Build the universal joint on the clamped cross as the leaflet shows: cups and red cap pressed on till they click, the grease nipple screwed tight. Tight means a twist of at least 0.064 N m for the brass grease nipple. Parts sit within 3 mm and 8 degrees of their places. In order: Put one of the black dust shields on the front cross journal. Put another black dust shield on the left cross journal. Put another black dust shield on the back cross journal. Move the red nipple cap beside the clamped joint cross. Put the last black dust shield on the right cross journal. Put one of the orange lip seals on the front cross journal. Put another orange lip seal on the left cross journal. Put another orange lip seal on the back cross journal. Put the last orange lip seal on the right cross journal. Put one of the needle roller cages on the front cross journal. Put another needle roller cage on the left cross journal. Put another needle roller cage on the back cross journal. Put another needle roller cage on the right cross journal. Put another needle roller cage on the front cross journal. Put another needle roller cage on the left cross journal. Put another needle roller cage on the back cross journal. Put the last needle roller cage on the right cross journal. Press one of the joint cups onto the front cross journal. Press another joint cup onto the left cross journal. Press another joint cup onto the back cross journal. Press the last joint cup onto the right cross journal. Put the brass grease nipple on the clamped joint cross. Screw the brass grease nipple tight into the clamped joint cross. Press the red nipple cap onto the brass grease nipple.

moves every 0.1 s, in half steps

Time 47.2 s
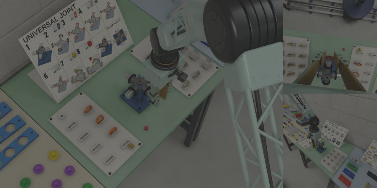C559 R527812433500600500432500427035e551633366

hold
hold
R495500506
R492500509
R490502509
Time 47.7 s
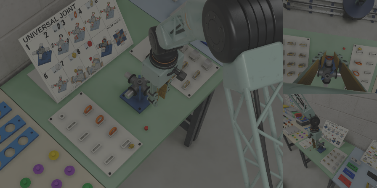C559 R526812434500600500432500427035e550634366

R490502509
R485500513
R482500516
R479500519
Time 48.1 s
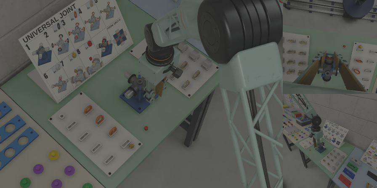C559 R524812436500600499432500427035e549636367

R480500517
R487500512
R492502509
R499500503503500503500
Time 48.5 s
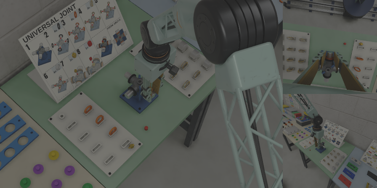C559 R521812439500600500432500427035e547637368

hold
hold
hold
R500500500499500498515
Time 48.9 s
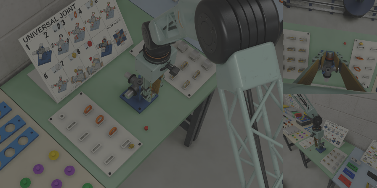C559 R521813439499600500432500427035e548637368

R500500500499500498513
R500500500
hold
hold
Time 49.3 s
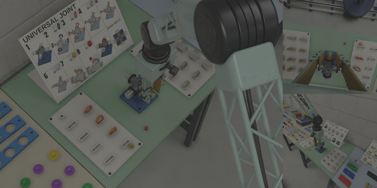C559 R521812439500600500432500427048e547637368

hold
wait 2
R502482487
R501462468
R478446442
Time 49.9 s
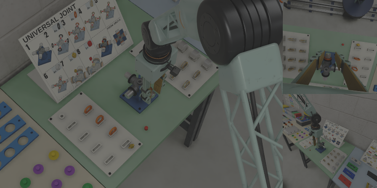C559 R521807435500600501432500427048e548634365

R446450427
R414472413
R399496412
R397532417
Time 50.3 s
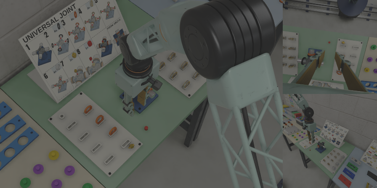C559 R506803419500600501432501427048e539625353

R404552427
R424568444
R444570461
R468560478
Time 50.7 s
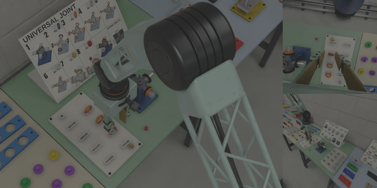C559 R489816407502600501432501427048e525632352

R486544490
R495522497
hold
hold
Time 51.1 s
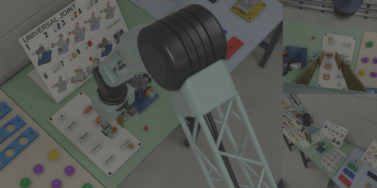C559 R488820406500600500432500427048e522636354

hold
R500518500
R502532499
R500540500
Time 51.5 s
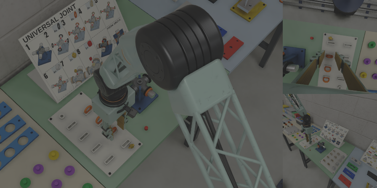C559 R488824406500600500432500427048e521638356

R500532500
R500522500
R500514500
hold
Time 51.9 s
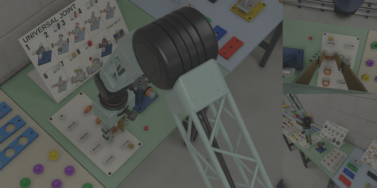C559 R488829406500600500432500427048e520641358

hold
hold
R500500500500500500478
R500500500
hold
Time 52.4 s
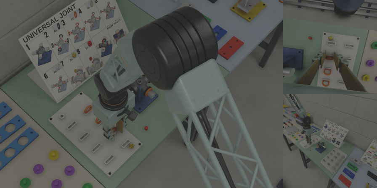C559 R488829406500600500432500427037e520641358

hold
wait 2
R500492500
R501480502500504500500
R501460510500522500500
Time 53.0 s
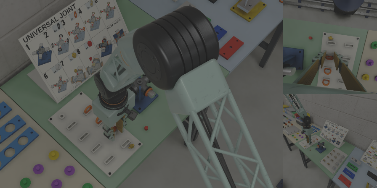C559 R488827406500600500431500427035e520640357

R500446521500544500500
R500448534498566501500
R502460547498580501500
R504474553498588501500
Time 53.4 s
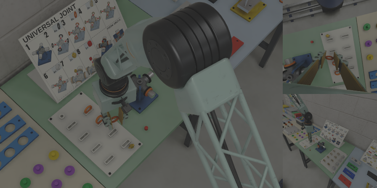C559 R488817411500600500410500456035e525636355

R503482556500590500500
R505486557502588499500
R509490556502588499500
R512492551502584499500
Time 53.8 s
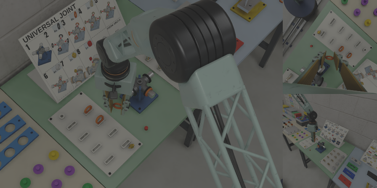C559 R489813424500600499404500528035e528638360

R514494544502576499500
R518498532502558499500
R519498519502538499500
R513498507502518499500
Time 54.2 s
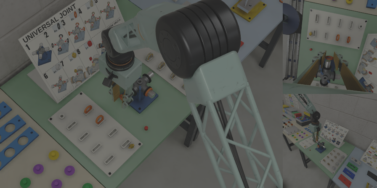C559 R492813431500600499423501564035e530640363

R504500501
hold
hold
hold
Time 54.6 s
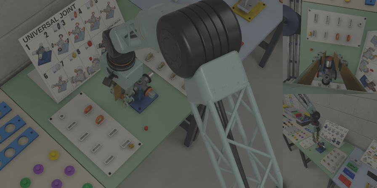C559 R493812431500600500427500568035e531640363

hold
R503500503
R508500506
R509500510
R510500512
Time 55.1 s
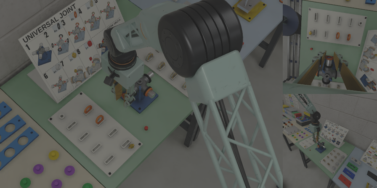C559 R494812432500600500427500568035e531640363

R513500515
R518500517
R519500519
R516500518
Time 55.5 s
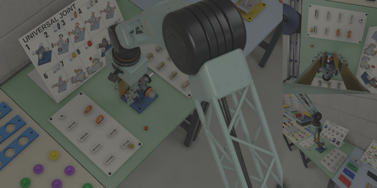C559 R498813436500600499426500568035e534641365

R512500513
R507498508
R503498503502500499500
hold
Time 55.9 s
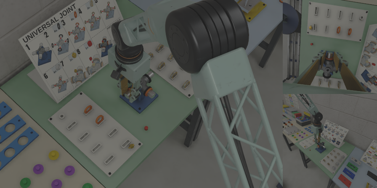C559 R499812438500600500427500568035e535641366

R500500500
hold
R500500500498500501514
R500500500500500500513
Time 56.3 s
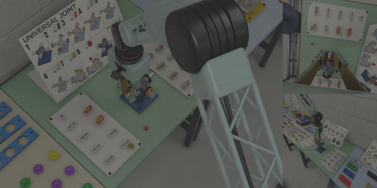C559 R499812438500600500427500568036e535641366

hold
hold
hold
hold
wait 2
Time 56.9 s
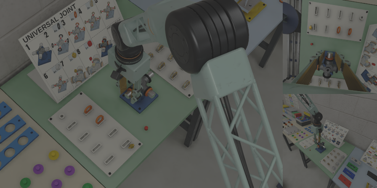C559 R499812438500600500426500568048e535641366

R490490488500490500500
R478482476500476500500
R458480459500456500500
R443488451500436500500
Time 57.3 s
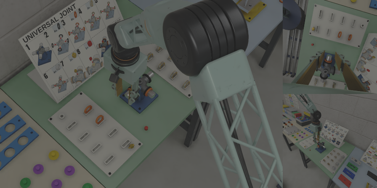C559 R495810433500600500416500554048e532638362

R436500455500422500500
R435506466500418500500
R435516478498418501500
R433520487498418501500
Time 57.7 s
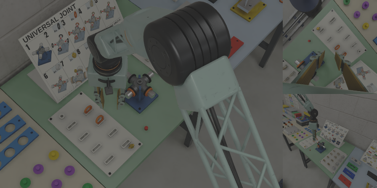C559 R481811426500600501400500499048e524639358

R432526498498418501500
R435530506498420501500
R443530513501428502500
R455528516501440504500
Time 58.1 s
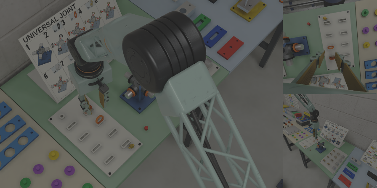C559 R468816426501600499417501444048e515647359

R471526513501456504500
R484522509501472502500
R493510504501488502500
hold
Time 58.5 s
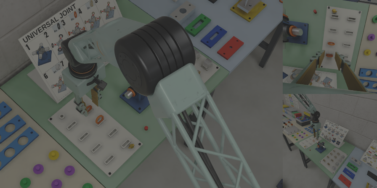C559 R463820428501600499432500427048e512652361

R500500500
R502500499503500501500
hold
hold
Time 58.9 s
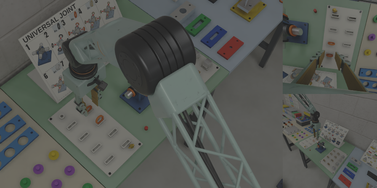C559 R464821428500600500432500426048e512652361

R500516500
R500532500
R500540500
R500534500
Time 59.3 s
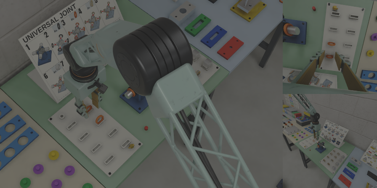C559 R464826428500600500432500427048e511655363

R500520500
R500512500
R500504500
R500502500500500500478
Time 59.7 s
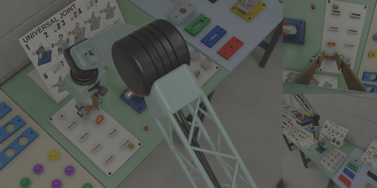C559 R464829428500600500432500427048e510657364

hold
hold
hold
hold
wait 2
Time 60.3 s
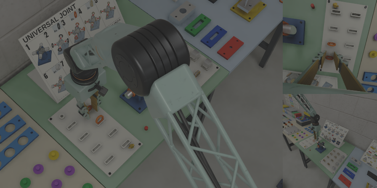C559 R464829428500600500432500427035e510657364

hold
R500490500
R501480502500504500500
R504468507500524500500
R510462514498546501500
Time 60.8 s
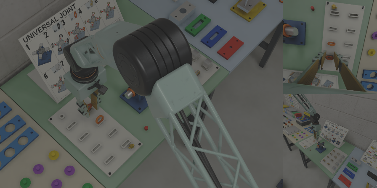C559 R464825429500600501427500431035e511655363

R518462524498568501500
R523466535500580500500
R525478540500584500500
R528482542500584500500
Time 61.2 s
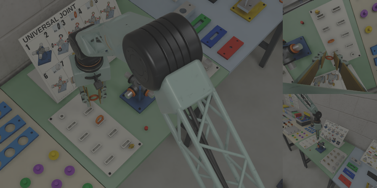C559 R468818435500600500402500479035e516652364

R530486543500586500500
R530488543500586500500
R528490544500586500500
R530490543502584499500
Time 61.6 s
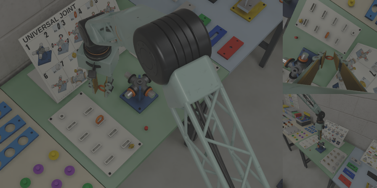C559 R474816443499600499406500534035e521654368

R530492543502584499500
R530494543502586499500
R530494543500586500500
R530494541500586500500
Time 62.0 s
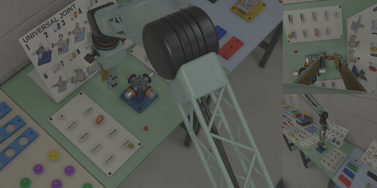C559 R481814453499600500451500587035e525656373

R529494539500584500500
R531498539501586497500
R530498537501586497500
R527498533502586499500
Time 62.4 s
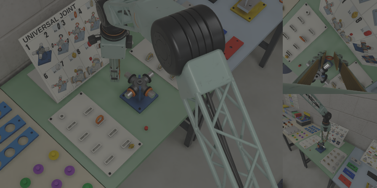C559 R487813461500600499512501599035e529659377

R525496528502582499500
R521496521502576499500
R515498508502558499500
R508500500500540500500
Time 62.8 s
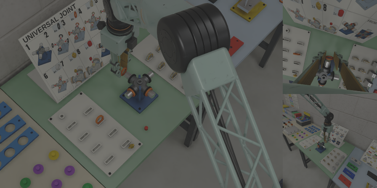C559 R492813466500600500561501579035e532659379

R503500497500522500500
hold
hold
hold
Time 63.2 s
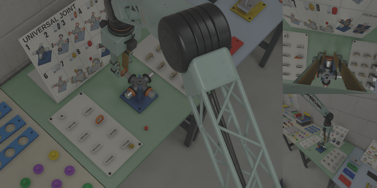C559 R492813465500600500568501573035e532659378

R503500497
R508498493
R512498490
R512498490
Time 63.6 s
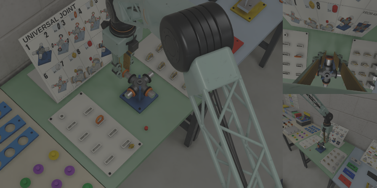C559 R494812464499600500568500573035e533657378

R515500487
R518500484
R521500481
R517500482
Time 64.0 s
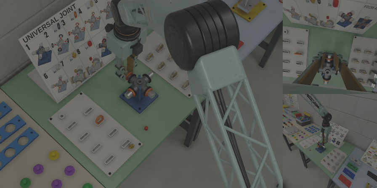C559 R497813460499600500568501573035e535654376

R513500488
R506498494
hold
hold
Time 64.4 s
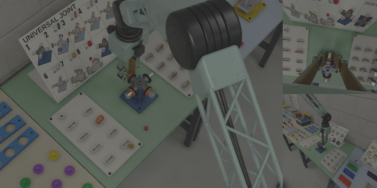C559 R498812459500600500568501573035e536653376

R500500500500500500514
R500500500502500499513
hold
hold
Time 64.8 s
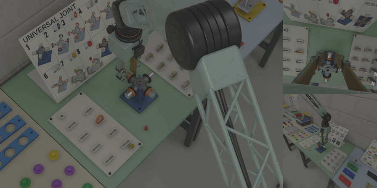C559 R498812459500600500568500573049e536653376

hold
hold
hold
hold
hold
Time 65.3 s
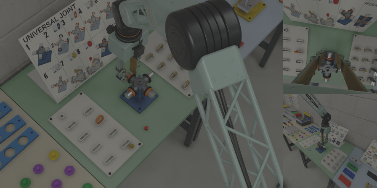C559 R498812459500600500568500573048e536653376

R497484497500482500500
R489470491500462500500
R478464482500438500500
R467472475500422500500
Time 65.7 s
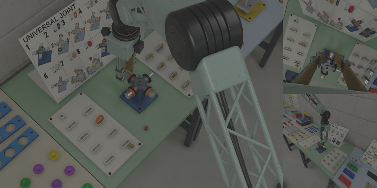C559 R495807457500600501541500591048e535649373

R463480470500412500500
R464486465499412498500
R465496463497412499500
R467500460498412501500
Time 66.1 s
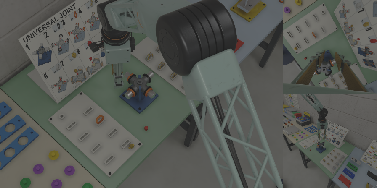C559 R488805449500600500477500597048e531646368

R468502458498410501500
R469506455500412500500
R473512454500412500500
R475514453498412501500
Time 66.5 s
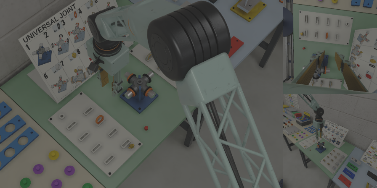C559 R482806440500600501423499563048e527643364

R477518453498412501500
R479520452498412501500
R483520451500412500500
R485524450500412500500
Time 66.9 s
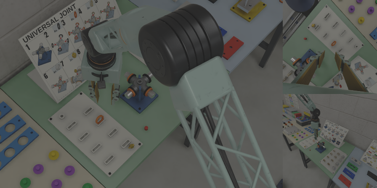C559 R478810431500600501401500512048e523642360

R488528449497412499500
R491528450497412499500
R495532456498418501500
R496530461498426501500
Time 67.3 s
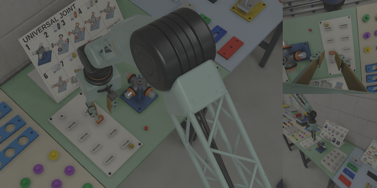C559 R476816421500600500413500451048e519642357

R498526473500444500500
R500520485500462500500
R501510496498482501500
R500504500498494501500
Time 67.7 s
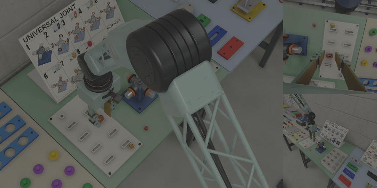C559 R476821417500600500432500427048e517643357

hold
hold
R498500501
R497502503
R497516503
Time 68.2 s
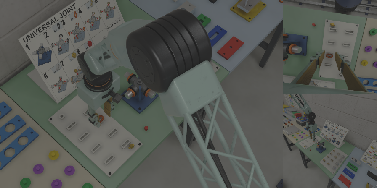C559 R475821417500600500432500427048e517643358

R499530503
R500538500
R500532500
R500522500
